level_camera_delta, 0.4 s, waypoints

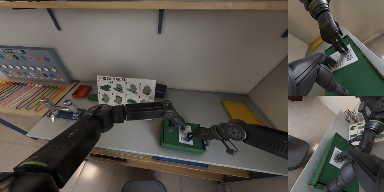R 294 550 197, 12 99 -5, -91 13 40, 76, tips 12 -4 104, 19 83 106, 3 86 106, -8 34 55, -18 33 50. L 193 551 272, -7 100 0, -99 -7 -7, 74, tips 13 4 104, 18 -83 106, 4 -82 105, -11 -84 102, -24 -83 88. Base. Head 0 45. Camera 644, 0 71 71, 100 0 0

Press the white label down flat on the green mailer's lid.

R496503482498499499501t500499500i500501500m505501500r500500499l500501499 L500504504499500502503t500500500i500500500m497495501r500500500l500500500 B500500500
